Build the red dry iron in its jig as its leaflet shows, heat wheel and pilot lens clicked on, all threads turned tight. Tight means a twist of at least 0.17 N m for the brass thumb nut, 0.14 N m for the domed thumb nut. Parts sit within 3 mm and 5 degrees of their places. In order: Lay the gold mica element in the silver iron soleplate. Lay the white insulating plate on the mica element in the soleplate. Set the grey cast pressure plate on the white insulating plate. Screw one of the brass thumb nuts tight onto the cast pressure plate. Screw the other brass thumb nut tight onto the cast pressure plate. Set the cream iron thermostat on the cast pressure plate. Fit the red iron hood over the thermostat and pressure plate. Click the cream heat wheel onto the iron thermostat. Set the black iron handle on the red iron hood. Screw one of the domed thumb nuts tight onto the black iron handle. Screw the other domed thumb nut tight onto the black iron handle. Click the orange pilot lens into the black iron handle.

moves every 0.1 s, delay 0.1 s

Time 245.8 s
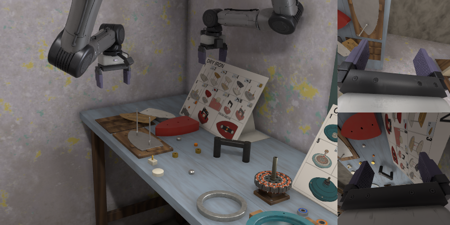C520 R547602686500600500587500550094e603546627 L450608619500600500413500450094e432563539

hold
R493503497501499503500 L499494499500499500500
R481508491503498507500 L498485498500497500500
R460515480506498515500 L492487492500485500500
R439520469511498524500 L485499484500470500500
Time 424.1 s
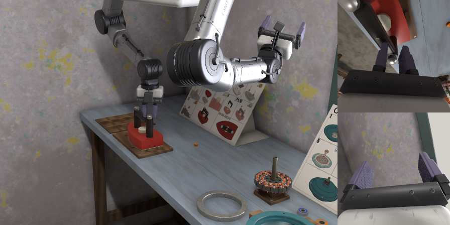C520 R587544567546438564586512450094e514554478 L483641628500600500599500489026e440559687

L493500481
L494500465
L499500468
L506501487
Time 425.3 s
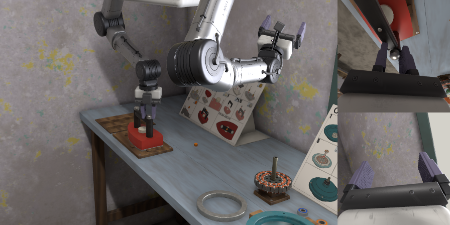C520 R587543567545438564586512450094e513554478 L482641621500600501599500489026e439562683

L510500518e507494511
L507500535
L500500531
L493500512
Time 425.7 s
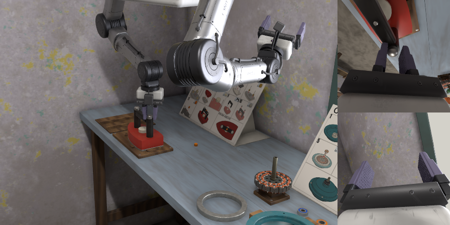C520 R587544567546438564586512450094e514554478 L484641624500600500599500489026e441561685

L489500482
L493500464
L499500467
L506500487
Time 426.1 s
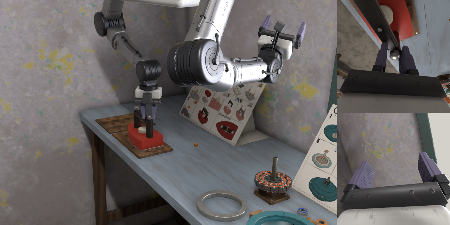C520 R587543567545438564586512450094e514554478 L482641619500600500599500489026e440564682

L510500517
L508500534
L502500521
L497500498
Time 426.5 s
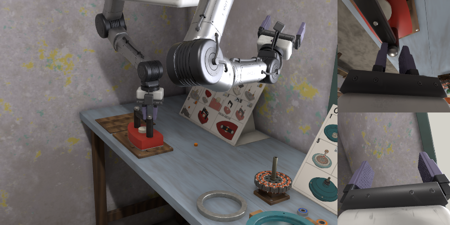C520 R587544567546438564586512450094e514554478 L484641624499600500599501489026e441562685

L495500487
hold
hold
hold
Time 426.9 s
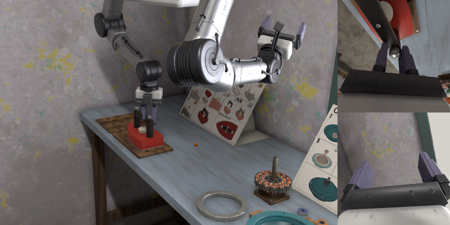C520 R587544567546438564586512450094e514554478 L483641623500600500599500489026e440562684

L501500499500500500485
hold
hold
hold
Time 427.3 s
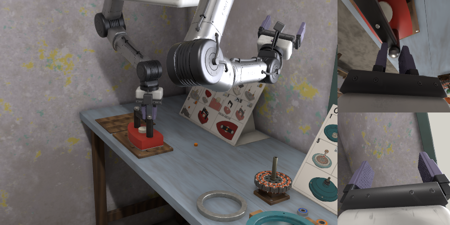C520 R587544567546438564586512450094e514554478 L483641623500600501599500489026e440562684

hold
hold
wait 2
L500500500499516500500
L500500500500533500500
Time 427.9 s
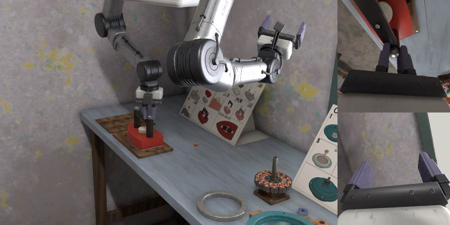C520 R587544567546438564586512450094e514554478 L483641623500600501599500489020e440562684

L500500500500541500500e525496513
L500500500500541500500
L500500500500541500500
L500500500500542500500
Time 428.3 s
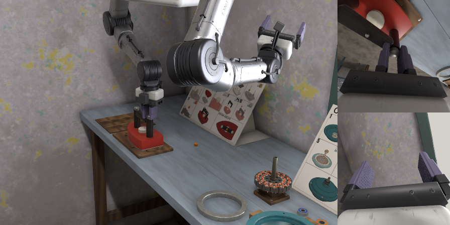C520 R587544567546438564586512450094e514554478 L483641622500600500577500436021e451560689

L500500500500542500500
L500500501500538500500
L500500501500524500500e512498504
hold
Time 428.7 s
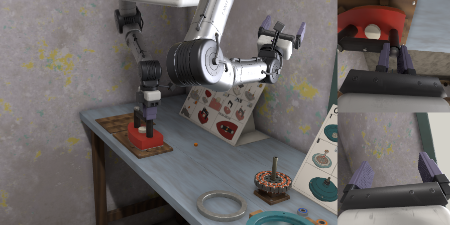C520 R587544567546438564586512450094e513554478 L483641623501600500532500405020e460559692

hold
L499500500500501501500
hold
hold
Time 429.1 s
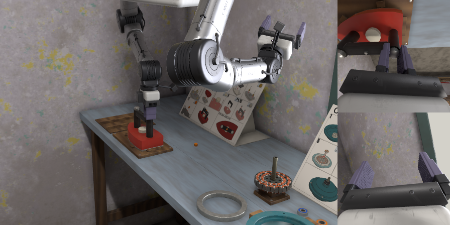C520 R587543567546438564586512450094e514554478 L483641622500600500528500404019e460559692

L499500500500511500500e496500499
L499500500500522500500e498500499
L500500501500527500500e499500500
L501500501500526500500e503500501
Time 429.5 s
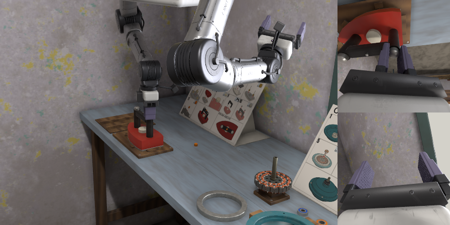C520 R587544567546438564586512450094e514554478 L483641622500600500514500401020e459559692

L500500501500517500500
hold
hold
L500500501500501500510
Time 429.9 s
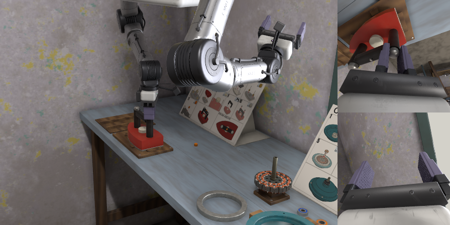C520 R587544567545438564586512450094e514554478 L483641622500600500489500401020e460559692

L500500501500501500506
hold
hold
hold
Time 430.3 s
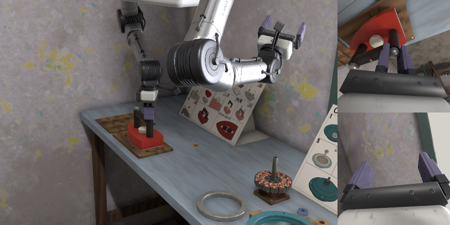C520 R587544567546438564586512450094e514554478 L483641623500600500489500401026e460559693

hold
hold
hold
L500500499500482500500
L500500499500465500500
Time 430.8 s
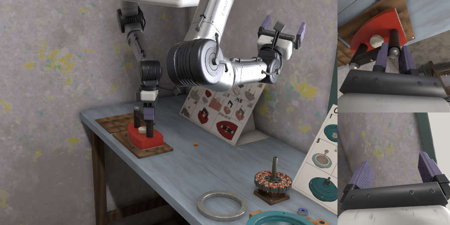C520 R587544567546438564586512450094e514554478 L483641623500600500491500400026e460559693

L499500499500457500500
L500500500500456500500
L500500500500457500500
L500500500500457500500
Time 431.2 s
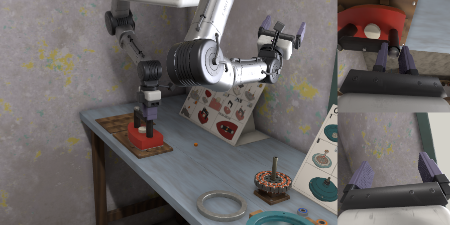C520 R587544567545438564586512450094e514554478 L483641622500600500550500414026e449561689

L500500500501457500500
L500500500501457500500
L500500500500457500500
L500500500500460499500
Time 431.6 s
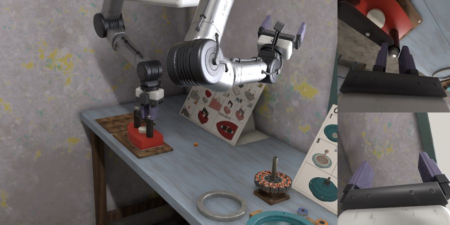C520 R587544567545438564586512450094e514554478 L483641622499600500591501460026e439562683

L500500500500475499500
L500500500500490500500
hold
hold
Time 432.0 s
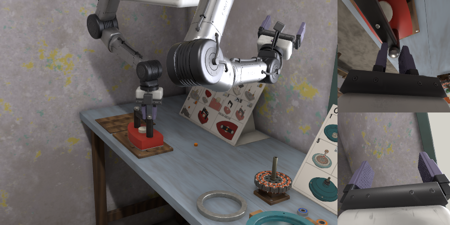C520 R587544567545438564586512450094e514554478 L483641623500600500599500490026e434563680

L499500499500501500485
hold
L500500500
hold
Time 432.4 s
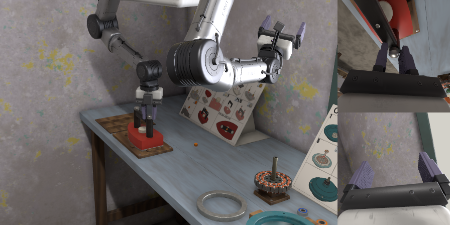C520 R587544567546438564586512450094e514554478 L483641622500600500599500489021e434563680

hold
hold
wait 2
L500500500500516500500
L500500500500533500500
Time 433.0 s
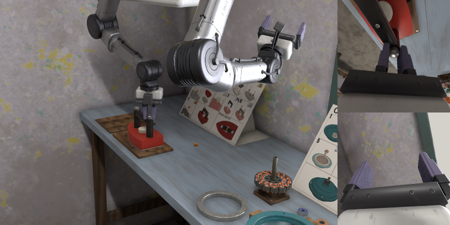C520 R587544567546438564586512450094e514554478 L483641622500600500599500487020e434563680

L500500500500541500500
L500500500500541500500
L500500500500541500500e524496514
L500500500500542500500
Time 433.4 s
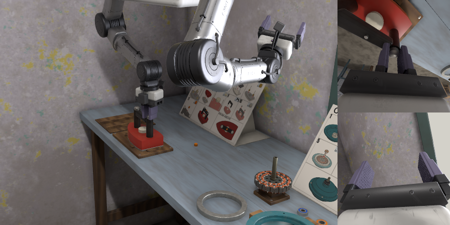C520 R587544567546438564586512450094e513554478 L483641622500600500577500436021e441562684

L501500500500542500500
L500500500500538500500
L500500500500524500500
L500500500500510500500
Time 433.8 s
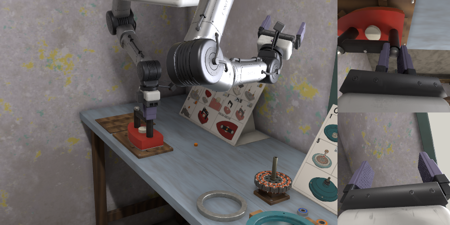C520 R587544567546438564586512450094e513554478 L483641622500600500532500405020e451560689

hold
hold
L500500500500511500500
L500500500500522500500
